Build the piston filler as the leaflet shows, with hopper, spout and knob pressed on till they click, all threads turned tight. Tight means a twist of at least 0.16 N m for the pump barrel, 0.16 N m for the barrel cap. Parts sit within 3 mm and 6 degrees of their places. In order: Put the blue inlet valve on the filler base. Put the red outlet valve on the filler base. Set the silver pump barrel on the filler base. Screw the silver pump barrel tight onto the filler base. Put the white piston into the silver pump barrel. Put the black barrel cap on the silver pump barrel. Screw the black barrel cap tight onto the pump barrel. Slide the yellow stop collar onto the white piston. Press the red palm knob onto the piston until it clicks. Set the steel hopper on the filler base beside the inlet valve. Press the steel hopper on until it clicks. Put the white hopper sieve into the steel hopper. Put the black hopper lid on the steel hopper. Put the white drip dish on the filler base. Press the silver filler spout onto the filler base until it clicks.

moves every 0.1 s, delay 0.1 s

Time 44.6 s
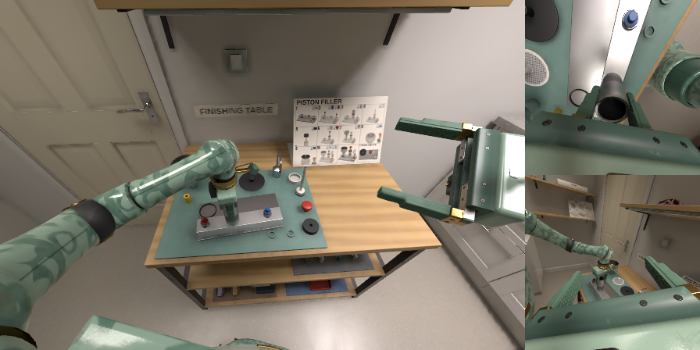C546 R545543305412507548542461582110e620586230 L473627338499600500518500402046e413584301

hold
L499500499500499500512
L499500499500494500500
L500500499500475500500
L500499500500455500500
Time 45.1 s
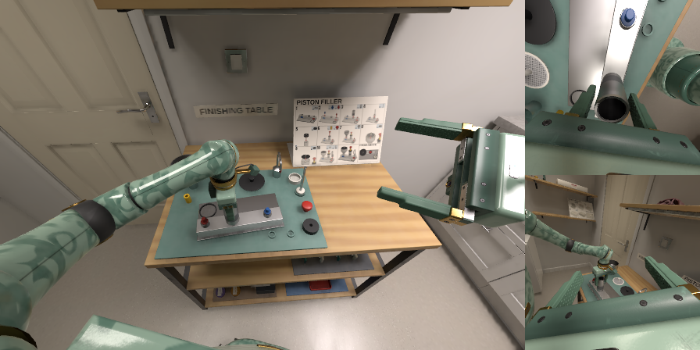C545 R545544305412507548542461582110e620586230 L473627338499600500520500402058e413584301

L500499500500445500500
L500499500500444500500e498495503
L500499500500444500500
L500500500500444500500
L500500500500444500500
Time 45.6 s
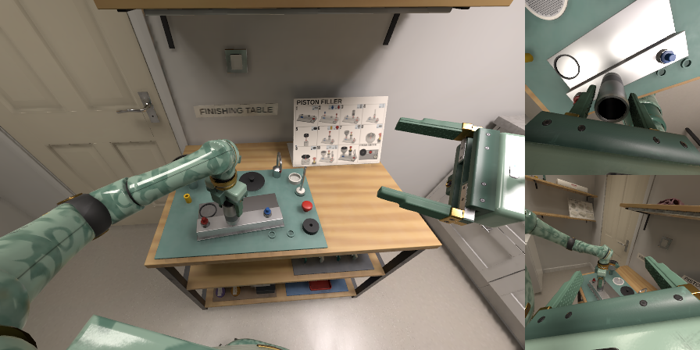C545 R545543305412507548542461582110e620586230 L473627338499600500591501458058e411580303

L499499500500444500500e499495502
L500499499499444500500
L500500499499444500500
L500500499500444501500
L500499500500444501500
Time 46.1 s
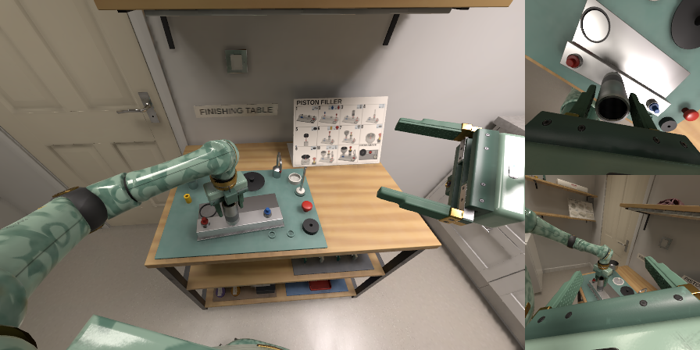C545 R545544305412507548542461582110e620586230 L473627338499600500582501557058e410577304

L500499500500444500500e498496502
L499500500500444500500
L500500499500444500500
L500499500500443500500
L500499500500444500500
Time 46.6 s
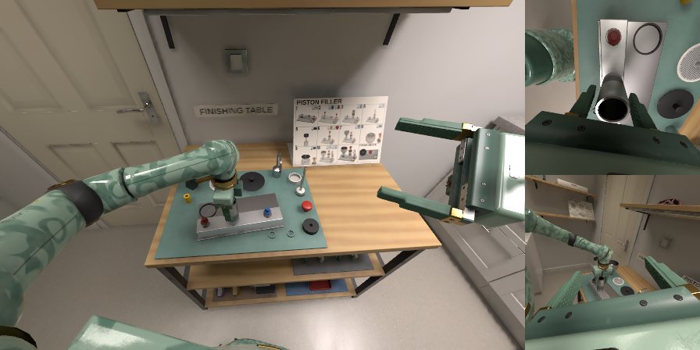C545 R545543305412507548542461582110e620586230 L473627338499600500493500600058e409574306

L500500499500444500500e499497501
L500499499500444500500
L500500499500444500500
L500500500500444500500
L500499500500444500500
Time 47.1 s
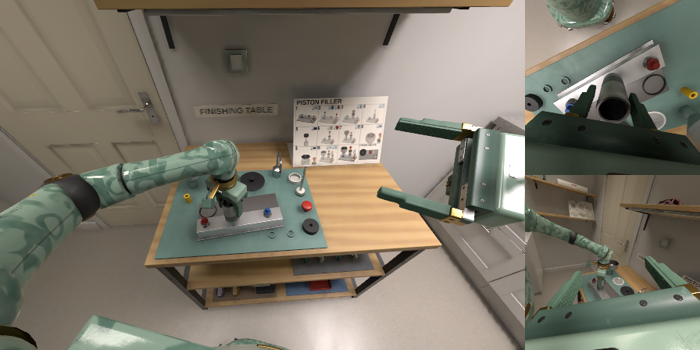C545 R545544305412507548542461582110e620586230 L473627338499600500410499544058e409571307

L500499500500444500500
L499499500500444500500e499497501
L500500500500444500500
L500500499500448500460
L500499499500467500460
